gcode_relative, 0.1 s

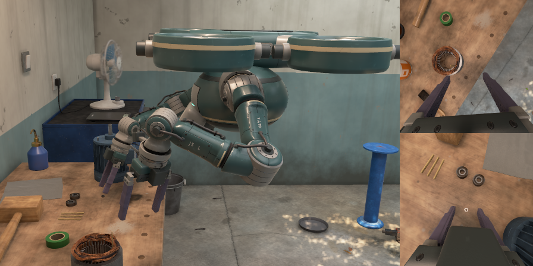R 440 -132 38, 38 15 -91, 36 -93 0, 53. L 277 348 178, 24 -19 -95, -80 -59 -8, 80. Camera 201 1247 612, -6 -96 -26, -100 6 2

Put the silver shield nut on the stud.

T1 G91 G1 X0.4 Y0.1 Z-1.0 A0.0 B0.0 C-1.8 S53.4
